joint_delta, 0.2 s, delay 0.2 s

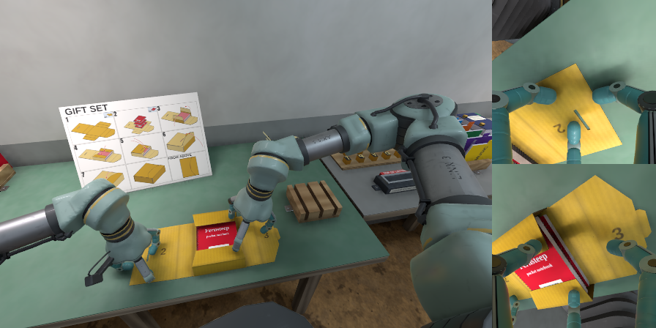R joints 99 48 -112 124 -117 72 40, 430 -173 47, 10 19 -98, -95 -27 -15, 93, tips 0 -54 147, 47 28 146, -47 27 147. L joints 80 28 -93 105 -129 98 123, 463 86 1, -1 -6 -100, 23 97 -6, 49, tips 0 33 133, 28 -16 133, -28 -16 132. Torso joints 356. Base. Camera 104 -35 553, 72 -31 -62, -40 -92 0

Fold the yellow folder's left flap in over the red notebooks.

R499497498501493501505501t500500500i500500500m499500501 L493522532505536485482499t500499500i499500499m500501500 B500500500
